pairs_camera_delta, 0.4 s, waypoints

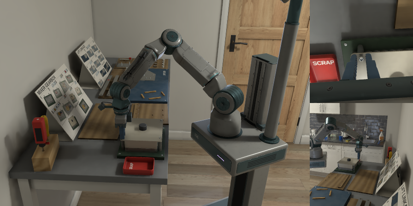R -148 146 1410, 0 88 48, 1 -48 88, 17. Base. Camera 842, 1 -90 -44

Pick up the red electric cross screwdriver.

position x=+0 y=-9 z=-4 rotation rx=+0.1 ry=+0.0 rz=+0.0 grip=-1
